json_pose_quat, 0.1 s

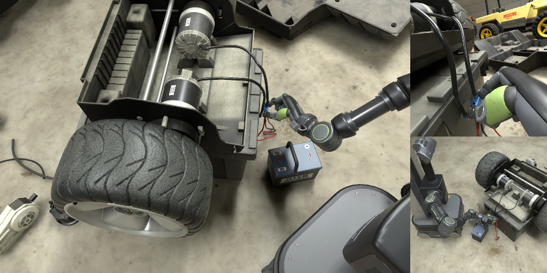R 526 -134 263, 68 47 -56, 63 -77 12, 8, tips 15 33 113, 19 64 112, 7 51 61, -12 48 55, -26 45 51. Camera 172 295 1119, 42 -23 -88, -63 -77 -10
{"arm": {"position": [0.526, -0.134, 0.263], "rotation": [0.109, -0.823, -0.324, -0.454], "gripper": 0.008, "thumb": [0.015, 0.033, 0.113], "index": [0.019, 0.064, 0.112], "middle": [0.007, 0.051, 0.061], "ring": [-0.012, 0.048, 0.055], "little": [-0.026, 0.045, 0.051]}}

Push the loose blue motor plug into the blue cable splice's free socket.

{"arm": {"position": [0.526, -0.133, 0.262], "rotation": [0.108, -0.823, -0.323, -0.455], "gripper": 0.000, "thumb": [0.021, 0.057, 0.103], "index": [0.021, 0.049, 0.108], "ring": [-0.012, 0.047, 0.055]}}
